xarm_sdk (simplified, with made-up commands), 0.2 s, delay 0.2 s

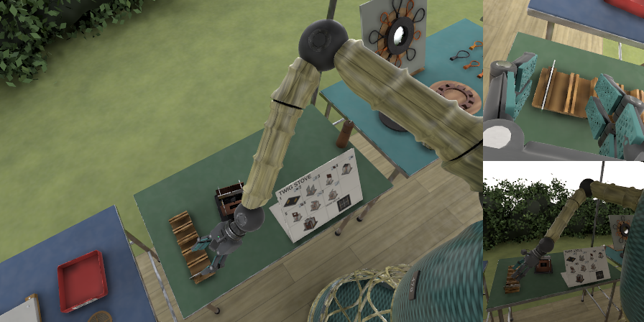R 700 110 109, 44 59 -68, 81 -59 1, 70. Base. Camera 438 225 1042, 29 -44 -85, -89 -44 -7
arm.set_servo_cartesian([700.3, 109.6, 109.2, 179.3, -47.3, 54.5])
arm.set_gripper_position(529)
base.move(0.0, 0.0, 0.0)

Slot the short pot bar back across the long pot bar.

arm.set_servo_cartesian([697.6, 126.8, 104.0, 179.9, -47.7, 54.5])
base.move(0.1, 0.0, 0.0)
